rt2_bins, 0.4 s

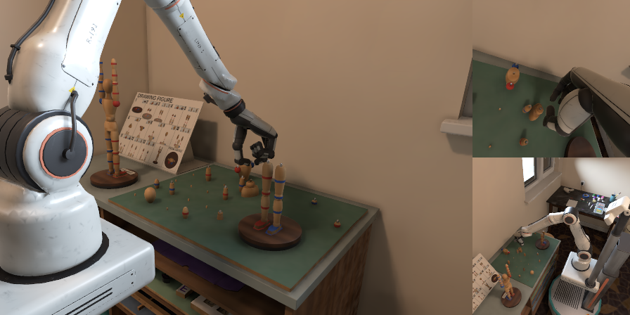R 685 21 110, -1 -1 -100, 89 -46 -1, 3, tips 24 49 154, 25 85 157, 9 61 105, -14 57 93, -30 55 85. Base. Camera -158 -517 435, 78 56 -29, 59 -81 4

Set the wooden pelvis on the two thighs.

0 129 129 111 129 128 128 251 128 128 128 128 128 128 128 128 128 128 128 128 128 128 128 128 128 128
